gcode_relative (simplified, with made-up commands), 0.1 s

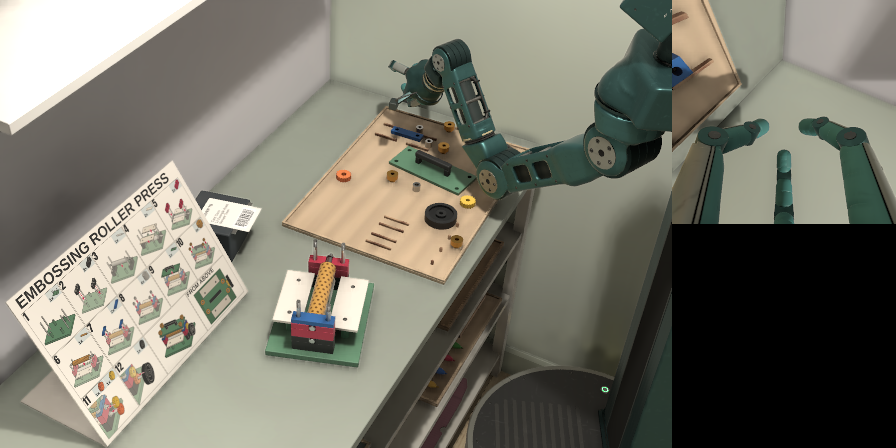R 473 -492 142, 41 -84 -36, 2 -39 92, 41, tips 0 -29 152, 25 14 153, -25 14 153. Base. Camera 451 1415 1303, 7 -76 -65, -99 -10 1

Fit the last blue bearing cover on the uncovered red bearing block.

G91 G1 X-4.9 Y-1.5 Z-5.2 A4.4 B-3.7 C-5.1 S40.8
